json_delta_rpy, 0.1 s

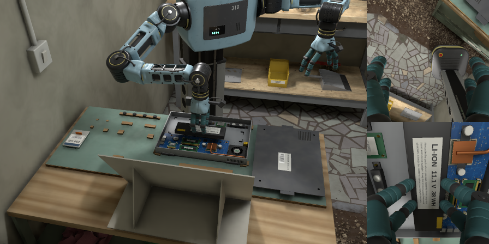R 407 -233 79, 0 0 -100, 82 -57 0, 35, tips 18 -26 131, 19 26 131, -19 26 131, -19 -25 131. L 415 269 218, 0 0 -100, 0 -100 0, 112, tips 19 66 131, 19 -66 131, -19 -66 131, -19 66 131. Base. Camera 1407 -665 925, -75 27 -60, 36 93 -3

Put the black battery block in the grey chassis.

{"right": {"position": {"x": 3.0, "y": 15.7, "z": -2.9}, "grip": 0.18}, "left": {"position": {"x": 0.1, "y": 0.4, "z": -0.1}}}
